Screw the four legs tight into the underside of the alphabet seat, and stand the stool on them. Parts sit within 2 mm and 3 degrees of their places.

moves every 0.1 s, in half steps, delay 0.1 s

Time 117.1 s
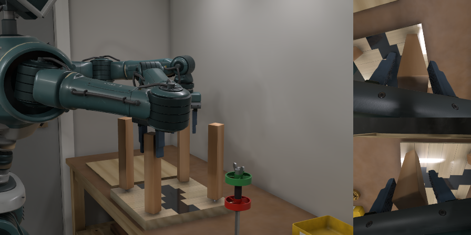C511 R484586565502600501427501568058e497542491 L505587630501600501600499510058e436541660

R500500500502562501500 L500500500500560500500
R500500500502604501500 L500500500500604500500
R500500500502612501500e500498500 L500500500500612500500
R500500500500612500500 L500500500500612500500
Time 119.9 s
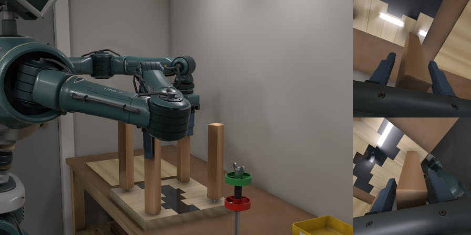C511 R484587565502600500488501401058e496547492 L505587629500600501434499575058e436536660

R500500500500386500500 L500500500500384500500
R501500498498386499500 L501500498500386500500
R500500500498386499500 L500500500500386500500
R500500500498386499500 L500500500501386498500e498514501
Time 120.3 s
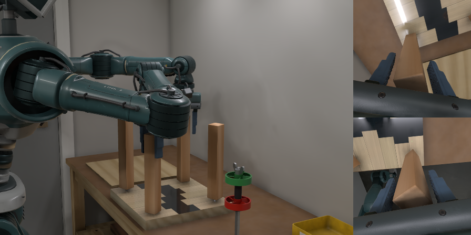C511 R484587565502600501565499424058e496545492 L505587630500600500400500501058e436536660

R500500500498384499500 L498502499501386498500
R500500500498384499500 L500502500500384500500
R500500500498386501500 L500500500500384500500
R500500500498386501500e502490501 L500500500500386500500
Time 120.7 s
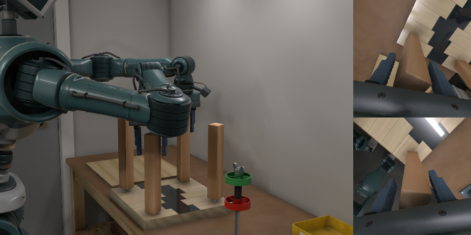C511 R484587565502600501600498498058e496545492 L505587630500600501432501427058e436538660

R500500500498386499500 L500500500500386500500
R502500501500386500500 L500500500500386500500
R500500500500400500472 L500500500501400498472
R500500500500478500500 L500500500500478500500
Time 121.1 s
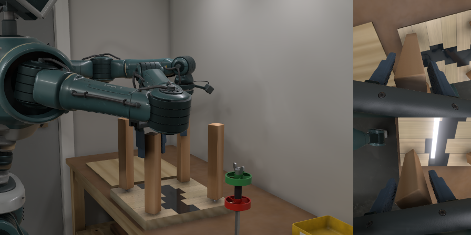C511 R484587565502600501569498572058e497543491 L505587630500600501509501400058e436539660

R500500500500562500500 L499500502500562500500
R500502500500606500500 L500500500500606500500
R500502500502614501500 L500500500500614500500
R498502499502616499500e499500496 L500500500500614500500
